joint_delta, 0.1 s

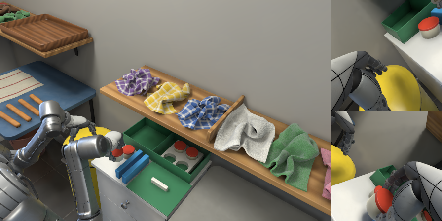R joints 18 18 -29 144 10 -99 17, 507 -120 845, 27 2 -96, 84 48 24, 50, tips 13 17 134, 26 82 135, 7 83 135, -11 47 60. L joints 15 0 -35 133 -16 -115 31, 478 90 788, 0 0 -100, -100 0 0, 104, tips 9 10 133, 25 -112 135, 6 -113 135, -11 -113 131. Torso joints 601. Base. Camera 57 -743 1637, 62 51 -60, 68 -73 7

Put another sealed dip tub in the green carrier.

R472492610497587540374485t500512499i499495499m500494499r500499500 L501500500500500499500500
